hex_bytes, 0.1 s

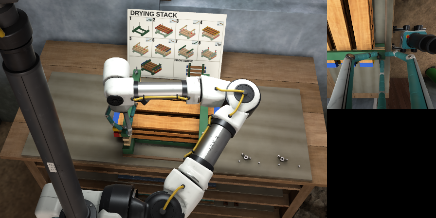R -149 1124 743, 0 100 0, -60 0 -80, 24, tips 0 -20 200, 15 9 199, -15 11 199. Base. Camera 1302, -1 81 59, 100 1 0

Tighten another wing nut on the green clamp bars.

80080180680F80A993DCE800800800800800800800800800800800800
